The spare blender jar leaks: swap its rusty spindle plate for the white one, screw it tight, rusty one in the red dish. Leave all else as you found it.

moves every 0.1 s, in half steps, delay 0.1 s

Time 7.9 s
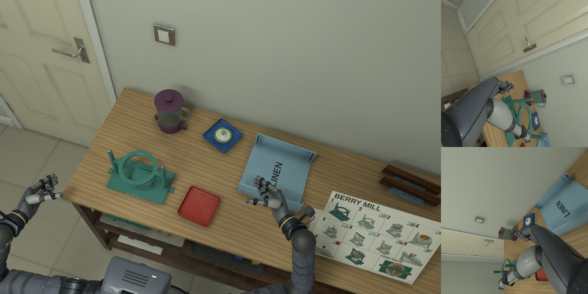C559 R544765370410497543538539584096t515488623i521606624m504606625r487607622l472604602e590833302 L378786380585503552548456424096t515512623i521394624m504394625r487393622l472396602e321846317

hold
R500498500 L500498500
R500492500e500492500 L500492500e500492500
R500484500e500484500 L500484500e500484500
R500476500e500478500 L500478500e500478500
R500470500e500470500 L500472500e500472500
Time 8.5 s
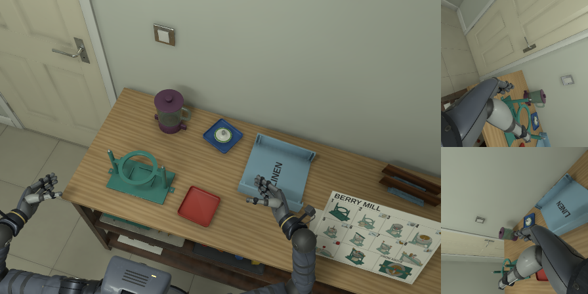C559 R544763370410497543538539584096t515488623i521606624m504606625r487607622l472604602e590829302 L378783380585503552548456424096t515512623i521394624m504394625r487393622l472396602e321843317

R500464500e500464500 L500464500e500464500
R499456498e501458502 L499456498e500456500
R499450498e500452504 L499450498e497448499
R500452500e500454504 L500452500e497450499
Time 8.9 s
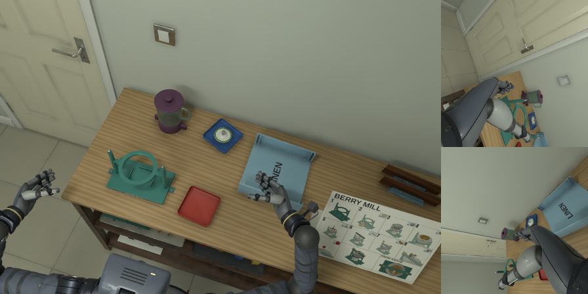C559 R544754370410497543538539584096t515488623i521606624m504606625r487607622l472604602e590820303 L378775380585503552548456424096t515512623i521394624m504394625r487393622l472396602e321834317

R500460500e500460500 L500458500e500458500
R500460500e499460498 L500460500e501460502
R500462500e501462497 L500462500e501464502
R500460500e500462500 L500462500e500462500
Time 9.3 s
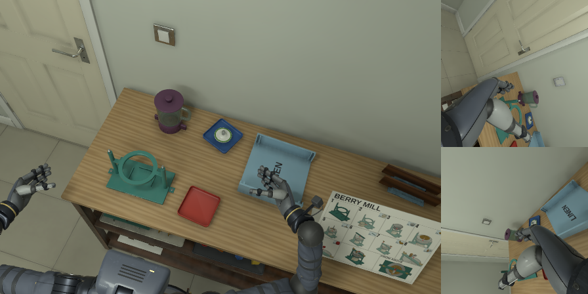C559 R544745370410497543538539584096t515488623i521606624m504606625r487607622l472604602e590811303 L378765380585503552548456424096t515512623i521394624m504394625r487393622l472396602e321825317

R500462500e500462500 L500462500e500462500
R500464500e500464500 L500464500e500464500
R500464500e500464500 L500464500e500464500
R500462500e500462500 L500462500e500462500
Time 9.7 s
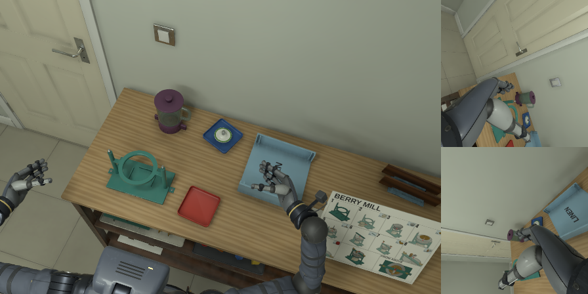C559 R544737370410497543538539584096t515488623i521606624m504606625r487607622l472604602e590803303 L378757380585503552548456424096t515512623i521394624m504394625r487393622l472396602e321816317

R500462500e500462500 L500462500e500462500
R500462500e500462500 L500462500e500462500
R500462500e500462500 L500462500e500462500
R500464500e499466498 L500466500e502466499
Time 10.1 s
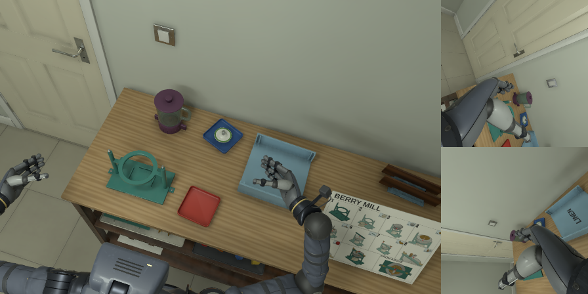C559 R544728370410497543538539584096t515488623i521606624m504606625r487607622l472604602e590795303 L378749380585503552548456424096t515512623i521394624m504394625r487393622l472396602e321808317

R500462500e500462500 L500462500e502462499
R499456498e500456500 L500456500e500456500
R499456498e500456500 L500456500e500456500
R500456500e500456500 L500456500e500456500
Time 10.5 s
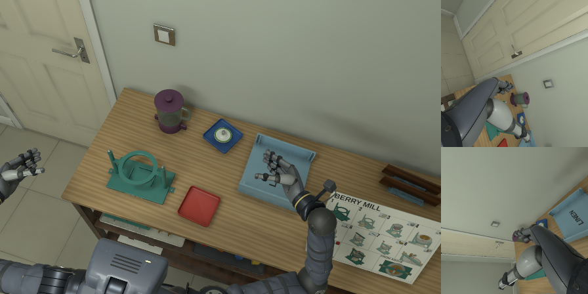C559 R544719370410497543538539584096t515488623i521606624m504606625r487607622l472604602e590786303 L378740380585503552548456424096t515512623i521394624m504394625r487393622l472396602e321799316

R500456500e500456500 L500456500e500456500
R500458500e500458500 L500458500e500458500
R500458500e500458500 L499458498e500458500
R500460500e499460498 L499460498e501462502
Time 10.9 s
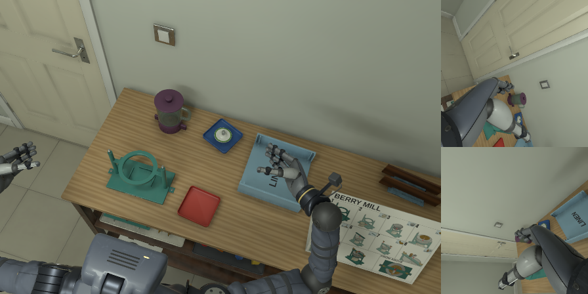C559 R544710370410497543538539584096t515488623i521606624m504606625r487607622l472604602e590776303 L378731380585503552548456424096t515512623i521394624m504394625r487393622l472396602e321790316

R500460500e501460497 L500460500e501460502
R500460500e500460500 L500460500e500460500
R502460499e500460500 L500460500e500460500
R500460500e500462500 L500462500e500462500
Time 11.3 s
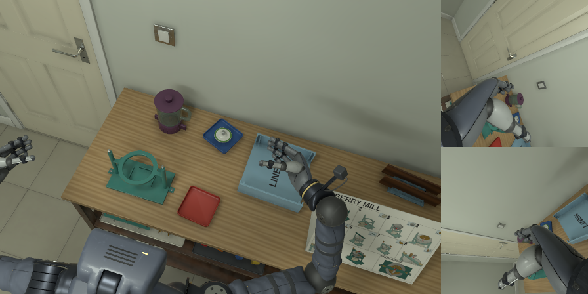C559 R544701370410497543538539584096t515488623i521606624m504606625r487607622l472604602e590768303 L378722380585503552548456424096t515512623i521394624m504394625r487393622l472396602e321781317

R500462500e500464500 L502462499e500462500
R500460500e500460500 L502460499e500458500
R500460500e500460500 L500460500e500460500
R499462498e500462500 L500462500e500462500
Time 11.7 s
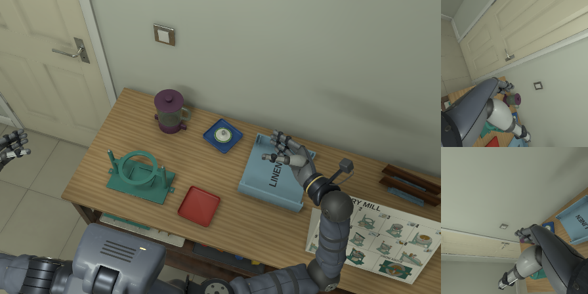C559 R544693370410497543538539584096t515488623i521606624m504606625r487607622l472604602e590759303 L378713380585503552548456424096t515512623i521394624m504394625r487393622l472396602e321773317

R499462498e500464500 L500462500e500464500
R500464500e499464498 L500464500e502464499
R500468500e500466496 L500468500e504470500
R500474500e500474496 L500474500e504476500
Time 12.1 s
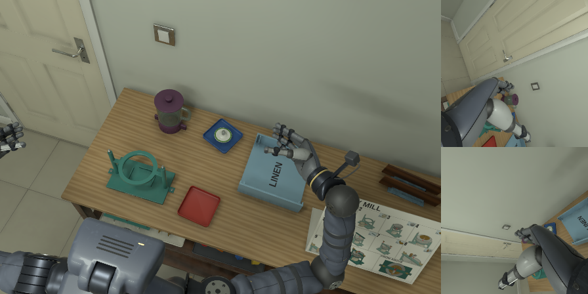C559 R544685370410497543538539584096t515488623i521606624m504606625r487607622l472604602e590751303 L378706380585503552548456424096t515512623i521394624m504394625r487393622l472396602e321765317

R500482500e501482497 L500482500e501486502
R500492500e500490500 L500490500e499488498
Re500496500 Le498492496
hold
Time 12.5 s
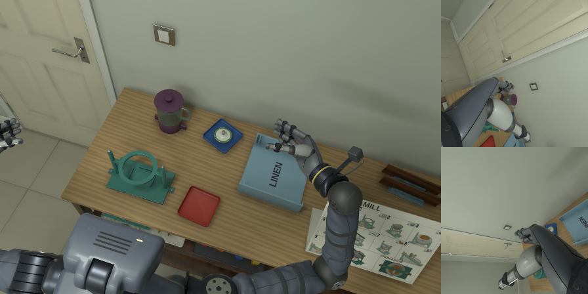C559 R544682370410497543538539584096t515488623i521606624m504606625r487607622l472604602e590749302 L378702380585503552548456424096t515512623i521394624m504394625r487393622l472396602e321763316

R500498500
hold
hold
B502500496
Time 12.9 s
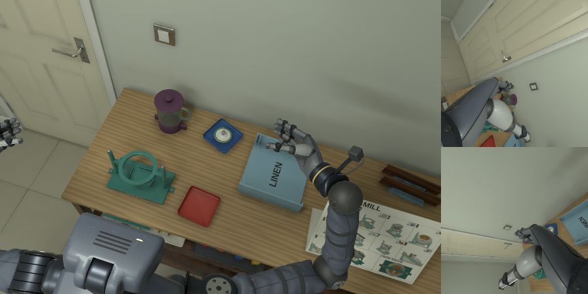C559 R544682370410497543538539584096t515488623i521606624m504606625r487607622l472604602e590749302 L378702380585503552548456424096t515512623i521394624m504394625r487393622l472396602e321763316

B510500483
R503500501 B521499464
B529499450
L509502513 B531499448
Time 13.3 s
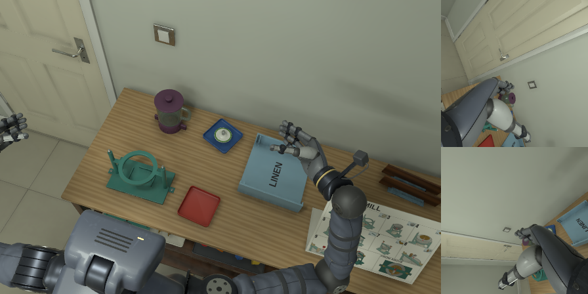C559 R551681367413497549544539581096t515488623i521606624m504606625r487607622l472604602e593749297 L386702390589503546542456421096t515512623i521394624m504394625r487393622l472396602e327763336

B527499456
B517499470
R493494486
R488492486 L487496484
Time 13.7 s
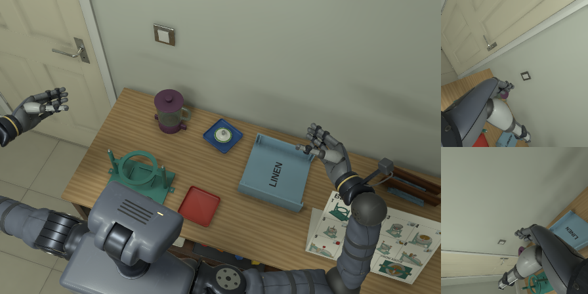C559 R566682368419497559553540575096t515488623i521606624m504606625r487607622l472604602e596749291 L404703409593504535533456417096t515512623i521394624m504394625r487393622l472396602e335762355

hold
hold
hold
L507500505
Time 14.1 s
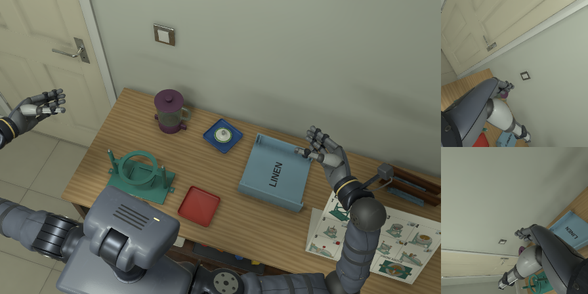C559 R563681366419497558553539575096t515488623i521606624m504606625r487607622l472604602e596749292 L401702406593503536534456417096t515512623i521394624m504394625r487393622l472396602e335763354

hold
hold
hold
hold
